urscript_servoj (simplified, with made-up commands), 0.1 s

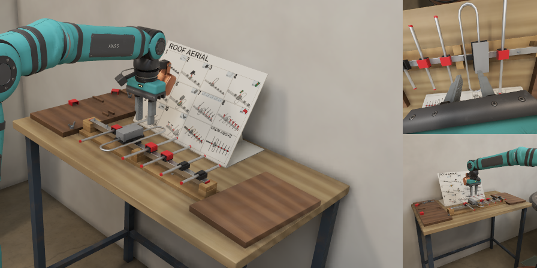R joints -51 4 97 -1 79 7, 467 493 121, 1 -1 -100, -69 73 -1, 35. Camera 337 -895 731, 19 89 -42, 98 -18 8
servoj([-0.8850, 0.0741, 1.6933, -0.0103, 1.3702, 0.1287])
rq_move(174)

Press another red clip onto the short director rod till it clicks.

servoj([-0.9794, 0.1341, 1.6222, -0.0015, 1.3812, 0.1254])
